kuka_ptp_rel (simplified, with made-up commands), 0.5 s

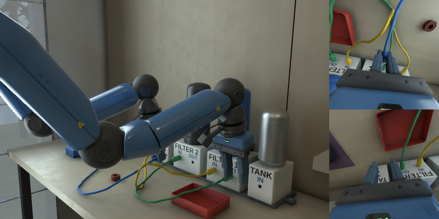R joints 9 31 82 4 -102 -18, 645 -288 93, 20 4 -98, -17 98 0, 36. L joints -34 28 87 -10 -106 44, 548 -56 92, 22 5 -97, -24 97 -1, 16. Torso joints 708. Base. Camera 83 -827 410, 52 83 -19, 85 -53 1

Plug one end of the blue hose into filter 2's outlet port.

R: PTP_REL {A1 -0.02, A2 -0.08, A3 0.21, A4 -0.01, A5 -0.10, A6 0.02}
L: PTP_REL {A1 1.37, A2 11.66, A3 -26.11, A4 1.20, A5 13.66, A6 -2.16}
L: GRIP(0.0)
